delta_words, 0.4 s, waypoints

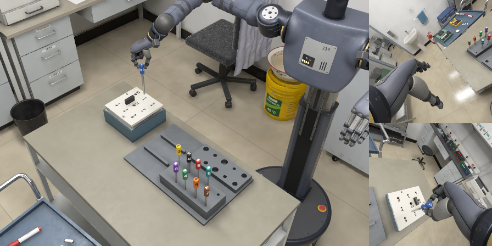R -181 975 1378, 0 100 0, -99 0 12, 6, tips 15 31 124, 16 60 125, 7 45 63, -10 43 56, -22 41 51. L 492 802 825, 0 100 0, 75 0 67, 96, tips 15 12 123, 21 -106 124, 4 -106 125, -13 -107 122, -28 -104 102. Base. Camera 2143, 0 69 73, 100 0 0

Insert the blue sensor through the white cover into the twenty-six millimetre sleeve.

R left 48 down 23 away 73 cw 8 close 6t501515495i502487495m500500500r500500500l500500500 L right 0 B500500500
